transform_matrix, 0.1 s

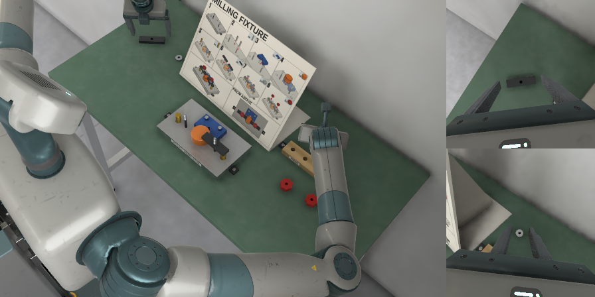R 787 -81 896, 53 40 -75, 60 -80 0, 45. L 623 584 894, 18 21 -96, 75 -66 0, 113. Camera 3 -549 2124, 35 41 -84, 78 -63 2
right matrix: 0.596 0.601 0.533 0.787 0.450 -0.799 0.398 -0.081 0.665 0.003 -0.747 0.896; gripper: 0.045
left matrix: 0.634 0.751 0.184 0.623 0.721 -0.660 0.209 0.584 0.278 0.000 -0.960 0.894; gripper: 0.113

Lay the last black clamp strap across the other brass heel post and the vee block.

right matrix: 0.596 0.601 0.533 0.787 0.449 -0.799 0.399 -0.081 0.666 0.001 -0.746 0.896
left matrix: 0.631 0.754 0.183 0.624 0.724 -0.657 0.209 0.584 0.278 0.000 -0.961 0.890
